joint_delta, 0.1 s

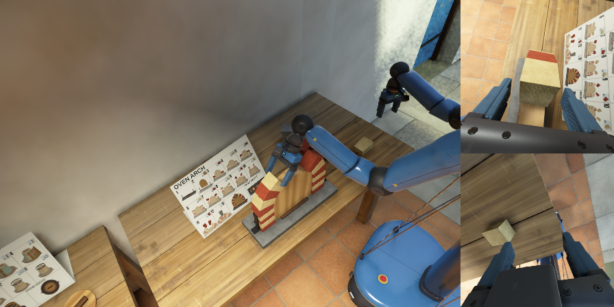R joints 18 6 102 5 -112 10, 438 -314 161, -4 9 -99, -45 -89 -7, 78. L joints 8 23 99 -33 -106 -124, 564 400 309, 12 55 -83, 98 -21 0, 78. Torso joints 815. Base. Camera 144 890 1194, 54 -39 -74, -72 -68 -16

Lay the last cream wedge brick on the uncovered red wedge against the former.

R509514444601494652500 L494518528489458477500 B500500500
